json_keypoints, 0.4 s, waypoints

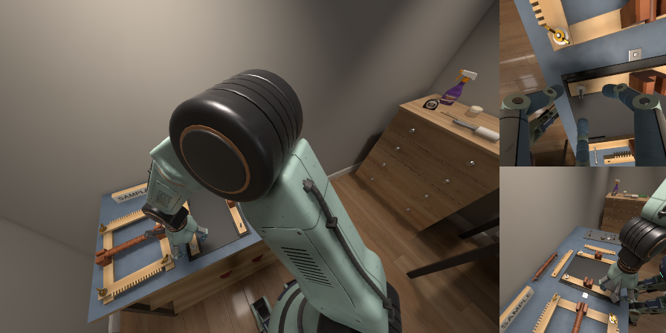R 330 275 76, 0 0 -100, 75 -66 0, 63, tips 0 -39 146, 35 20 147, -34 19 146. Base. Camera 43 177 710, 61 -28 -74, -42 -91 0
{"arm": {"points": [330.3, 274.6, 196.0, 299.3, 302.5, 76.1, 361.7, 247.5, 75.9], "thumb": [0.0, -39.4, 146.3], "index": [34.8, 20.2, 146.7], "middle": [-33.8, 19.5, 146.1]}, "base": [0.0, 0.0, 0.000]}

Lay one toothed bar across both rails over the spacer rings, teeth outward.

{"arm": {"points": [477.4, 232.7, 217.2, 438.6, 248.3, 97.2, 516.0, 216.6, 97.2], "thumb": [0.0, -39.5, 146.3], "index": [35.0, 20.1, 146.4], "middle": [-34.4, 19.7, 146.0]}, "base": [0.0, 0.1, 0.000]}
